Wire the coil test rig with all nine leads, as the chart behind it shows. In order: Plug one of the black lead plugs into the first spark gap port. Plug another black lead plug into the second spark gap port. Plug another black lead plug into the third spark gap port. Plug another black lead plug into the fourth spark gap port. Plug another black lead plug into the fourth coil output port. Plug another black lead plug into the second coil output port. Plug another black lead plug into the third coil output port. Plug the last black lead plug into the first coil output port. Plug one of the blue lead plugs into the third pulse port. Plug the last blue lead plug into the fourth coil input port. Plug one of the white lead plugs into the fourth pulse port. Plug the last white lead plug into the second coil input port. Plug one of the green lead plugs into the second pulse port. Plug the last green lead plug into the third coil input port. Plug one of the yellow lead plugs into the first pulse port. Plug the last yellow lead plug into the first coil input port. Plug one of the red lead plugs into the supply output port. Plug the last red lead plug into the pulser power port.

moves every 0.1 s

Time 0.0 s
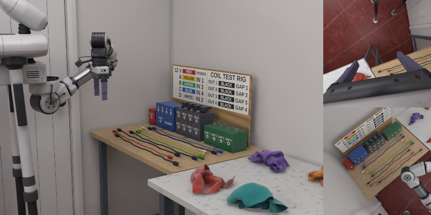C511 R436570683501600500461500592110e432540769

hold
B503497500
B512491500
B525482500
B537473500
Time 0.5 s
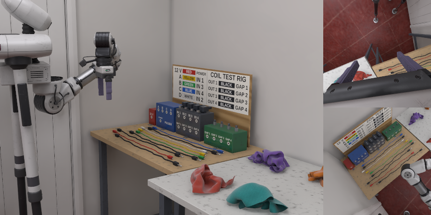C511 R444569682501600500461501592110e437540767

B545467500
B550464500
B550463500
B547465500
B540470500
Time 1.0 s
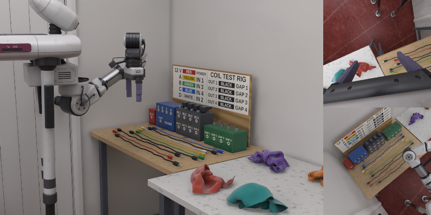C511 R474570675501600500461500592110e466540761

B530478500
B518487500
hold
hold
hold
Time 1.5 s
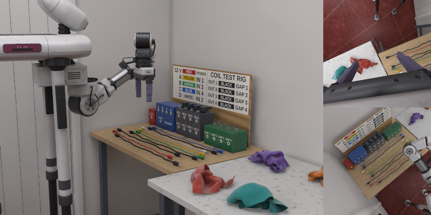C511 R481570673501600500461500592110e477540758

hold
hold
hold
hold
hold
R504502501499497500500
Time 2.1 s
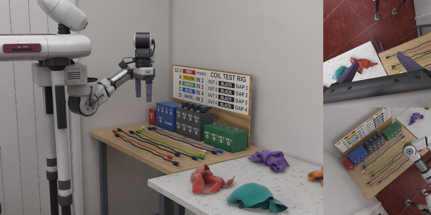C511 R481570673501600500460501592110e477540758

R510504503497490499500e497505507
R519507505495482498500e496510512
R528510509493474497500e494515517
R536513513491467496500e491519522
R543516518489461496500e487521525
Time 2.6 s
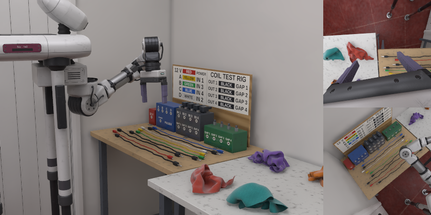C511 R495574677508599490427513567110e474546765

R548517524487456496500e483525529
R552519531485451496500e479528531
R553520538483448496500e475531532
R552521544482447496500e472533531
R550520549481447495500e469533529
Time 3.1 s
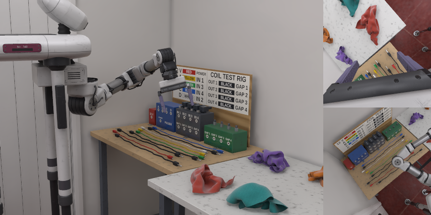C511 R521584696529593477405525481110e463560780

R546520553481449495500e467533527
R540519555480452495500
R533518555481456495500
R527515552482461495500
R520513546484467496500
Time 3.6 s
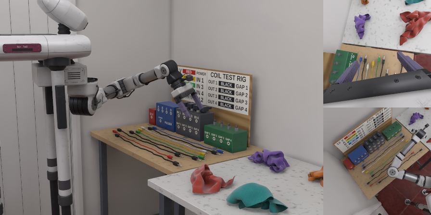C511 R538593723554582480450512414110e447575791

R515511539486473496500
R510509530489479496500
R506506520493486497500
R503503511497493499500
hold
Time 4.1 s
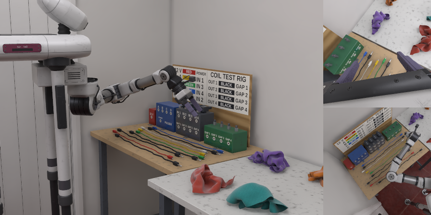C511 R542596734562577484476500403110e439583794

hold
R500500500500500500500
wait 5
R506513504500506500460
R512525509500513500460
R515534513500518500460
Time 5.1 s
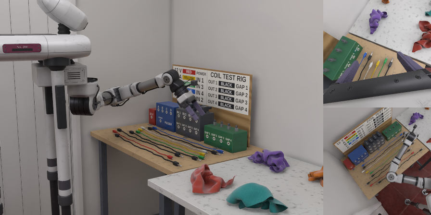C511 R545603737560577477465500406102e438587794

R515534513500519499500
R515533513500519499460
R515532512500519500460
R515532512500519500460
R514533513500519500500
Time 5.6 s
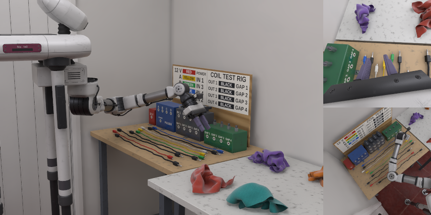C511 R553619744549577459435500424030e441599792

R514534514500519499500
R514534514500518499500
R513530512501516500500
R510523509501512500500
R506512506500507500500
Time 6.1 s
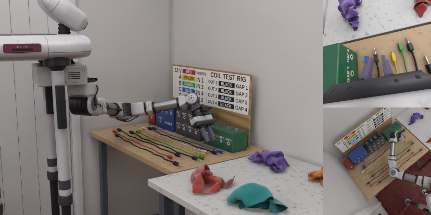C511 R559634750537577447417501444026e450606787

hold
R500500500
hold
hold
hold
R507506496501499500500
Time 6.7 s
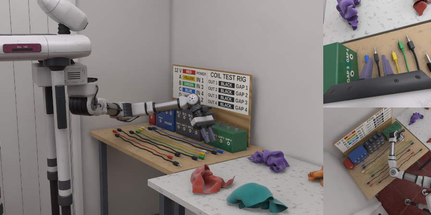C511 R560634750536576447417500444026e450606786

R512513492501498500500
R511520492
R505523496
R501522499
R500520500
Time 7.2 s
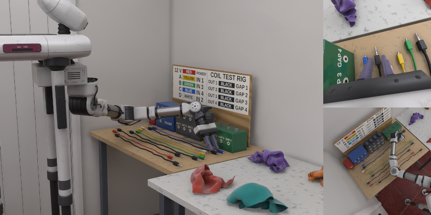C511 R563644748537577448418501443026e453610784

R500513500
R500505500
hold
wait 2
R500500500500499500474
hold
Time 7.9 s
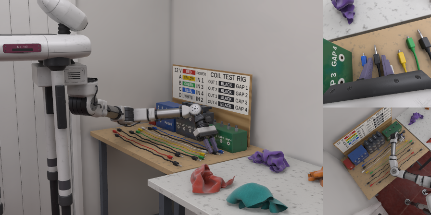C511 R563647748537577448418501443026e452611783

R500500500500500500500
hold
hold
hold
R499498500
R498487502
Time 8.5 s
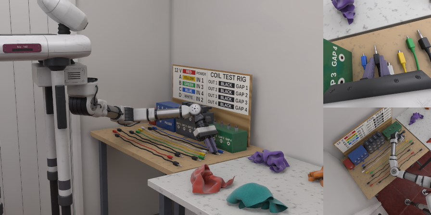C511 R563646748537577448418501443015e452611783

R496476505500499500500
R495473507500492500500
R494478508500485500500
R494480509500480500500
R492481510500480500500e478496510
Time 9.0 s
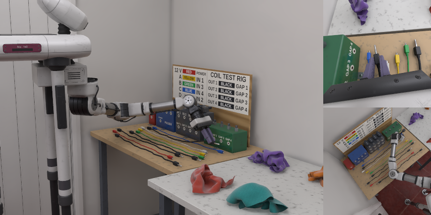C511 R560634751547577457432501427015e446606788

R491483512500480500500
R491485513500480499500
R490487514500479500500
R490490515500479500500
R490493516500480500500
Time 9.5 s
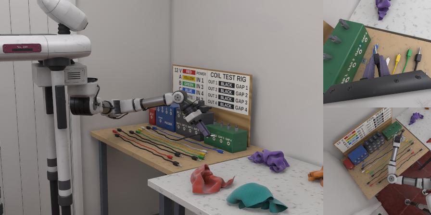C511 R555628758560577477463501407015e436603792

R489496517500480500500
R488498518500480500500
R487500520500479500500
R487502520500479500500
R487504518500480500500
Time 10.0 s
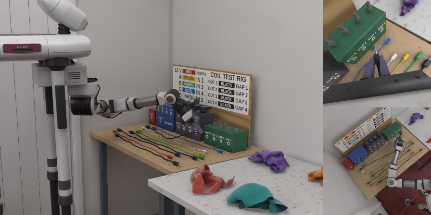C511 R549627768565576499498501400015e428603794

R487506517500480500500
R488508517501479500500
R490509516501479500500
R493511515500480500500
R498513514500480500500
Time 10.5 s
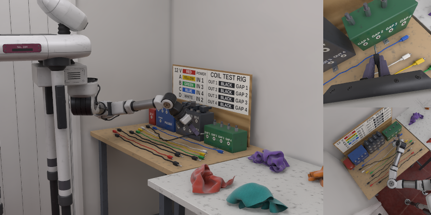C511 R544632776561576522533501406015e425606794

R502514513500480500500
R504514510500482501500
R505512508500485501500
R504507504501491500500
hold
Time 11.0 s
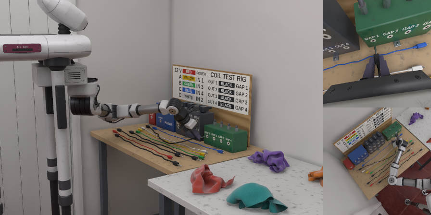C511 R546637780553576537556501417015e432609791

R500500500
R500500500500500500500
hold
R500500500
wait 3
R504500503499499500500
R508501507499498500500
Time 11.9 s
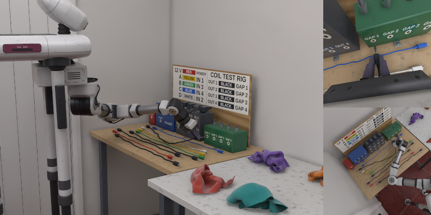C511 R546637781553576537556501417015e433609791

R510501508
R509501506
R507500505
R506500504
R504500503
